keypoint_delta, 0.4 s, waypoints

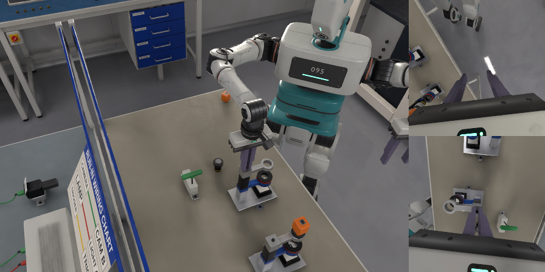R 153 926 733, 0 100 0, -94 0 -33, 8. L 622 846 701, 0 100 0, 100 0 7, 60. Base. Camera 1135, 1 73 69, 100 -1 0

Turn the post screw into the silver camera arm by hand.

R500501501490500481509500519 L499500500502499499502500501 B500500500
